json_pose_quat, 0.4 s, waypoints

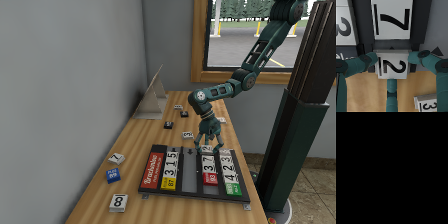R 397 297 35, 1 2 -100, 87 -49 0, 50, tips 0 -34 152, 31 18 152, -25 15 151. Base. Camera 484 976 573, 12 -88 -47, -99 -13 -1
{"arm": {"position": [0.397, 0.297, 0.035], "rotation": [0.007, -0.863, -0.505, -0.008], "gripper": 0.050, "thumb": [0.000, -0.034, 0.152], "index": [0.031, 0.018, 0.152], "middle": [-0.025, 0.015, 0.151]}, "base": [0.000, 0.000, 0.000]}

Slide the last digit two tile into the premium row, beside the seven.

{"arm": {"position": [0.393, 0.297, 0.031], "rotation": [0.006, -0.863, -0.505, -0.004], "gripper": 0.035, "thumb": [0.000, -0.021, 0.148], "index": [0.017, 0.005, 0.146], "middle": [-0.016, 0.011, 0.148]}}
